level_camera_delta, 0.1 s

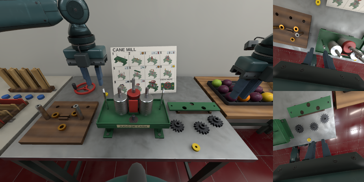R 337 223 267, 0 100 0, 100 0 -1, 21. L -152 210 325, 1 100 0, 100 -1 0, 32. Base. Head 0 38. Camera 433, 0 61 79, 100 0 0

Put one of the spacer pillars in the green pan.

R500500500 L457523503500500500500 B500500500 E500500
